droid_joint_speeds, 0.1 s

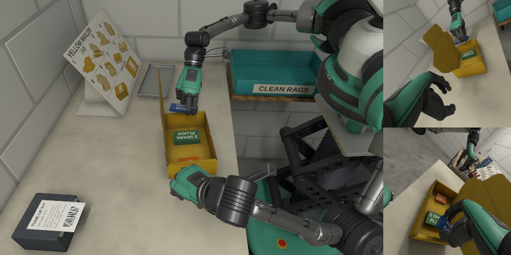R joints 84 41 -80 95 97 -59 -38, 514 -42 120, 8 -2 -100, 9 100 -1, 27, tips 16 27 124, 23 69 125, 6 68 125, -10 43 56, -22 42 51. L joints 26 31 14 104 68 -98 -42, 494 307 142, 8 -12 -99, -61 78 -14, 32, tips 15 -23 125, 24 -70 126, 6 -70 125, -10 -40 66, -21 -39 60. Torso joints 228. Base. Camera 493 626 670, 2 -72 -69, -100 -4 2

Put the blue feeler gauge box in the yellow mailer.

[0.05, -0.69, -0.06, -0.46, 0.20, -0.14, -0.43, 0.87, 0.000, 0.000, 0.000, 0.000, 0.000, 0.000, 0.000, 0.000, 0.000, 0.000, 0.000, 0.000, 0.000, 0.000, 0.000, 0.00, 0.00, 0.00, -0.01, 0.00, 0.00, 0.00, 0.67, 0.000, 0.000, 0.000, 0.000, 0.000, 0.000, 0.000, 0.000, 0.000, 0.000, 0.000, 0.000, 0.000, 0.000, 0.000, 0.000, 0.000, 0.000, 0.00]
